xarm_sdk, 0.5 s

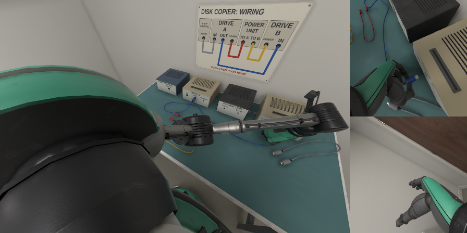R 317 -471 479, 87 47 17, 49 -87 -9, 96, tips 15 -12 123, 21 106 124, 4 106 125, -13 107 122, -28 104 102. L 569 5 33, 40 -34 -85, 27 -85 46, 3, tips 18 -34 106, 18 -59 108, 6 -45 63, -10 -43 55, -22 -42 51. Base. Head 50 45. Camera 99 62 506, 37 54 -75, 77 -64 -9
right.set_servo_cartesian([317.5, -470.9, 479.3, -26.2, -78.9, -124.9])
right.set_gripper_position(850)
right.move_thumb(14.9, -12.0, 123.1)
right.move_index(21.1, 105.6, 124.2)
right.move_middle(3.9, 106.3, 125.3)
right.move_ring(-12.5, 106.7, 121.6)
right.move_little(-28.1, 104.4, 102.2)
left.set_servo_cartesian([569.0, 5.0, 32.8, 151.6, -14.5, 25.2])
left.set_gripper_position(29)
left.move_thumb(18.4, -33.7, 105.7)
left.move_index(18.2, -58.8, 107.7)
left.move_middle(6.5, -45.3, 62.9)
left.move_ring(-10.4, -43.3, 55.5)
left.move_little(-22.0, -42.0, 50.8)
base.move(0.0, 0.0, 0.0)
head.move(50.4, 45.1)

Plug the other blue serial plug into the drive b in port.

right.set_servo_cartesian([317.4, -470.4, 479.5, -26.0, -78.9, -125.0])
left.set_servo_cartesian([574.4, 5.0, 30.1, 151.2, -14.6, 26.2])
left.set_gripper_position(0)
left.move_thumb(19.8, -49.9, 96.3)
left.move_index(22.3, -41.6, 97.0)
left.move_middle(6.5, -44.6, 62.8)
left.move_ring(-10.2, -42.8, 55.6)
left.move_little(-21.5, -41.6, 51.1)
base.move(0.1, 0.0, 0.0)
